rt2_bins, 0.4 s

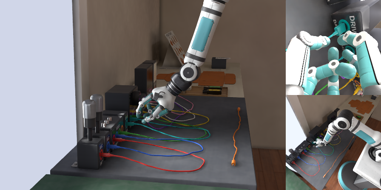R 715 92 65, 68 0 -73, 23 -95 21, 23, tips 0 -24 146, 25 -8 147, 15 21 147, 5 -7 131, 20 7 93. Base. Camera 407 1730 519, 18 -96 -21, -98 -19 0

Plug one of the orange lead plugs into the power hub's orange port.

0 118 118 129 128 128 117 217 128 128 128 128 128 128 128 128 128 128 128 128 128 128 128 128 128 128
